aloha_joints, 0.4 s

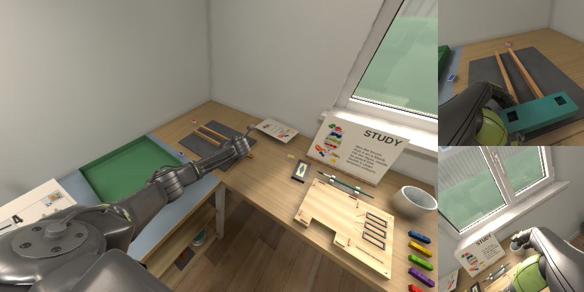R joints 67 90 -22 142 -107 84 -52, 391 -301 462, 67 51 -54, 57 -82 -5, 96, tips 15 -12 123, 21 106 124, 4 106 125, -13 107 122, -28 104 102. L joints 48 20 -47 63 0 -78 121, 672 277 46, 49 -9 -87, -19 -98 0, 38, tips 15 -19 124, 24 -72 125, 7 -72 125, -10 -40 62, -21 -39 56. Torso joints 450. Base. Head 29 41. Camera 97 39 627, 66 36 -66, 48 -88 0
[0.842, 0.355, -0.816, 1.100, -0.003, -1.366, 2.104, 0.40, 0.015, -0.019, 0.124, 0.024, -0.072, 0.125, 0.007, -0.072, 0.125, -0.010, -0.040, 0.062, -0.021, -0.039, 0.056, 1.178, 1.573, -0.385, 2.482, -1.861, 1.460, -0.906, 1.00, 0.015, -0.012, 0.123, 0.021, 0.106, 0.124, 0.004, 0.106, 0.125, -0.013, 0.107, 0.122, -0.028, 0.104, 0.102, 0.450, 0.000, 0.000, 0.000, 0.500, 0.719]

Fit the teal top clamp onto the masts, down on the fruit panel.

[0.861, 0.371, -0.796, 1.164, 0.013, -1.428, 2.067, 0.24, 0.018, -0.047, 0.116, 0.023, -0.059, 0.122, 0.006, -0.057, 0.120, -0.010, -0.040, 0.059, -0.021, -0.039, 0.053, 1.178, 1.573, -0.385, 2.483, -1.861, 1.460, -0.906, 1.00, 0.015, -0.012, 0.123, 0.021, 0.106, 0.124, 0.004, 0.106, 0.125, -0.013, 0.107, 0.122, -0.028, 0.104, 0.102, 0.450, 0.000, 0.000, 0.000, 0.500, 0.719]
